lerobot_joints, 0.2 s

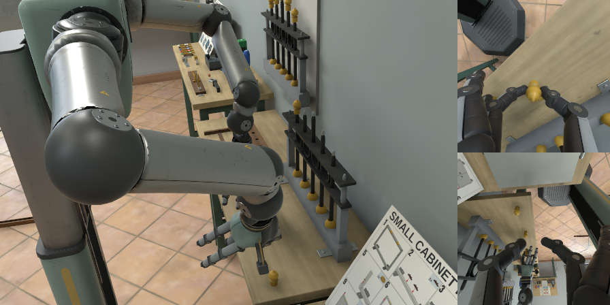R joints 74 89 -107 125 -46 8 -60, 319 -298 998, 1 51 -86, -100 1 -1, 24, tips 0 -22 145, 23 102 129, 0 20 147, -23 103 129. L joints 76 23 -122 102 -55 -20 31, 398 113 862, 1 0 -100, 71 71 1, 17, tips 0 18 144, 23 -84 142, 0 -17 146, -23 -80 145. Torso joints 910. Base. Camera 178 -1009 1618, 14 87 -48, 98 -20 -8
{"right_j1.pos": 74.3, "right_j2.pos": 89.2, "right_j3.pos": -107.3, "right_j4.pos": 124.5, "right_j5.pos": -46.1, "right_j6.pos": 7.9, "right_j7.pos": -60.3, "right_grip.pos": 19, "right_thumb_x.pos": 0.0, "right_thumb_y.pos": -22.1, "right_thumb_z.pos": 144.7, "right_index_x.pos": 23.0, "right_index_y.pos": 102.4, "right_index_z.pos": 129.0, "right_middle_x.pos": 0.0, "right_middle_y.pos": 20.0, "right_middle_z.pos": 146.8, "right_ring_x.pos": -23.0, "right_ring_y.pos": 102.8, "right_ring_z.pos": 128.9, "left_j1.pos": 76.3, "left_j2.pos": 23.4, "left_j3.pos": -122.1, "left_j4.pos": 101.9, "left_j5.pos": -54.9, "left_j6.pos": -20.1, "left_j7.pos": 30.8, "left_grip.pos": 14, "left_thumb_x.pos": 0.0, "left_thumb_y.pos": 18.4, "left_thumb_z.pos": 144.2, "left_index_x.pos": 23.0, "left_index_y.pos": -84.2, "left_index_z.pos": 142.3, "left_middle_x.pos": 0.0, "left_middle_y.pos": -16.7, "left_middle_z.pos": 145.8, "left_ring_x.pos": -23.0, "left_ring_y.pos": -79.7, "left_ring_z.pos": 144.6, "t1.pos": 909.9, "forward.pos": 0.0, "left.pos": 0.0, "turn_left.pos": 0.0}

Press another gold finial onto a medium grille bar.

{"right_j1.pos": 74.3, "right_j2.pos": 89.2, "right_j3.pos": -107.3, "right_j4.pos": 124.5, "right_j5.pos": -46.2, "right_j6.pos": 7.9, "right_j7.pos": -60.3, "right_grip.pos": 19, "right_thumb_x.pos": 0.0, "right_thumb_y.pos": -22.5, "right_thumb_z.pos": 144.9, "right_index_x.pos": 23.0, "right_index_y.pos": 102.4, "right_index_z.pos": 129.0, "right_middle_x.pos": 0.0, "right_middle_y.pos": 19.2, "right_middle_z.pos": 146.4, "right_ring_x.pos": -23.0, "right_ring_y.pos": 102.8, "right_ring_z.pos": 128.9, "left_j1.pos": 82.5, "left_j2.pos": 24.4, "left_j3.pos": -120.3, "left_j4.pos": 105.0, "left_j5.pos": -59.1, "left_j6.pos": -15.3, "left_j7.pos": 33.3, "left_grip.pos": 2, "left_thumb_x.pos": 0.0, "left_thumb_y.pos": 10.0, "left_thumb_z.pos": 141.9, "left_index_x.pos": 23.0, "left_index_y.pos": -81.1, "left_index_z.pos": 144.3, "left_middle_x.pos": 0.0, "left_middle_y.pos": -4.0, "left_middle_z.pos": 141.4, "left_ring_x.pos": -23.0, "left_ring_y.pos": -78.4, "left_ring_z.pos": 145.3, "t1.pos": 909.6, "forward.pos": 0.1, "left.pos": 0.1, "turn_left.pos": 0.0}
